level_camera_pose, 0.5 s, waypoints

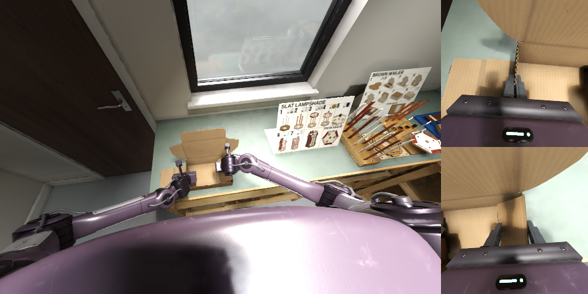R 28 724 325, -5 92 38, 99 0 12, 53. L -180 759 305, -9 79 61, 99 0 14, 3. Base. Head -8 58. Camera 788, 0 85 53, 100 0 0
R507681331495592538599500512053 L455690326491579561599500514003 B500500500 E500500

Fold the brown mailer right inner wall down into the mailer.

R510688333494587550599500513018 L455690326492579561599500514000
